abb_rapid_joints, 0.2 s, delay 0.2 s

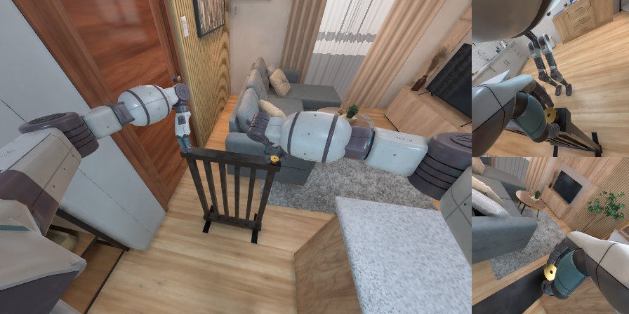R joints 103 17 -99 93 51 -101 126, 737 32 912, 1 1 -100, 68 -74 0, 39, tips 22 28 153, 30 87 155, 6 88 154. L joints 88 55 -72 68 106 -109 -130, 668 477 910, 0 -1 -100, 81 58 -1, 38, tips 22 -28 153, 30 -88 154, 6 -86 155. Torso joints 491. Base. Head 20 46. Camera 184 27 1458, 65 24 -72, 34 -94 0
T_ROB_R: MoveAbsJ [103.1,16.6,-99.3,93.3,50.9,-100.6,126.0], vmax, fine, tool0;
T_ROB_R: g_MoveTo 38.8;
T_ROB_R: Set_thumb [21.7,28.4,152.9];
T_ROB_R: Set_index [29.5,87.4,154.7];
T_ROB_R: Set_middle [6.1,87.9,154.1];
T_ROB_L: MoveAbsJ [88.1,54.7,-72.1,67.6,106.5,-108.6,-129.8], vmax, fine, tool0;
T_ROB_L: g_MoveTo 38.4;
T_ROB_L: Set_thumb [21.8,-28.2,152.9];
T_ROB_L: Set_index [29.5,-87.9,154.2];
T_ROB_L: Set_middle [6.0,-86.3,154.5];
Set_torso [491.3];
Set_base [0.0,0.0,0.0];
Set_head [20.0,46.0];

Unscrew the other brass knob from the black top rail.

T_ROB_R: MoveAbsJ [103.1,16.5,-99.4,93.2,50.9,-100.7,125.7], vmax, fine, tool0;
T_ROB_R: g_MoveTo 18.2;
T_ROB_R: Set_thumb [24.0,54.1,145.5];
T_ROB_R: Set_index [29.6,69.6,149.8];
T_ROB_R: Set_middle [6.0,80.2,151.6];
T_ROB_L: MoveAbsJ [88.2,54.6,-72.2,67.5,106.4,-108.7,-129.6], vmax, fine, tool0;
T_ROB_L: g_MoveTo 18.4;
T_ROB_L: Set_thumb [23.7,-51.4,147.6];
T_ROB_L: Set_index [29.6,-73.1,151.4];
T_ROB_L: Set_middle [5.9,-76.7,152.1];
Set_base [0.1,0.0,0.0];
